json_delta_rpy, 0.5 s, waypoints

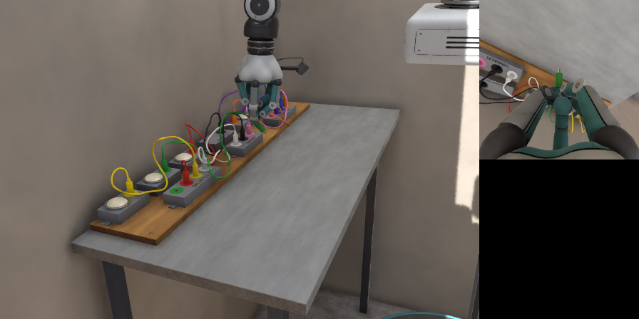R 483 145 156, 7 5 -100, 40 91 8, 17, tips 0 19 116, -2 3 131, 3 9 145, 14 -15 91, -11 -1 145. Base. Camera 79 1074 473, 41 -83 -38, -91 -42 -5

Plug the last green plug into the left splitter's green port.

{"arm": {"position": {"x": 19.4, "y": 61.3, "z": 16.3}, "rotation": {"roll": 9.9, "pitch": -13.2, "yaw": -15.1}, "grip": 0.12, "thumb": {"thumb_x": 0.0, "thumb_y": 5.0, "thumb_z": -6.1}, "index": {"index_x": -11.7, "index_y": 1.1, "index_z": -12.1}, "middle": {"middle_x": -9.1, "middle_y": -8.8, "middle_z": -7.7}, "ring": {"ring_x": -2.1, "ring_y": -2.0, "ring_z": 2.3}, "little": {"little_x": 11.7, "little_y": 6.6, "little_z": -8.3}}}
